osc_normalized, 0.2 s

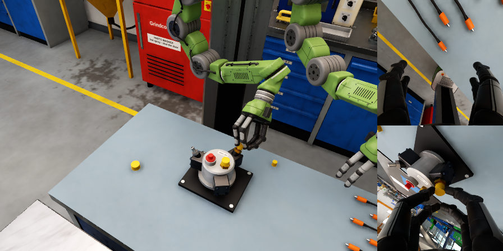R 492 -32 1032, 63 -36 -69, -8 85 -52, 15, tips 19 -15 146, 18 15 146, -18 6 143, -18 -7 143. L 561 334 988, 0 0 -100, 34 -94 0, 126, tips 18 74 147, 18 -74 147, -18 -74 147, -18 74 147. Base. Camera 1096 -208 1684, -73 0 -69, -1 100 1

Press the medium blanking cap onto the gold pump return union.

[0.004, -0.004, -0.007, 0.000, 0.000, 0.000, 1.00, 0.000, 0.043, -0.022, 0.000, -0.061, -0.033, 0.000, -0.054, -0.034, 0.000, 0.059, -0.029, 0.000, 0.000, 0.000, 0.000, 0.000, 0.000, -1.00, 0.000, 0.000, 0.000, 0.000, 0.000, 0.000, 0.000, 0.000, 0.000, 0.000, 0.000, 0.000, 0.000, 0.000, 0.000]
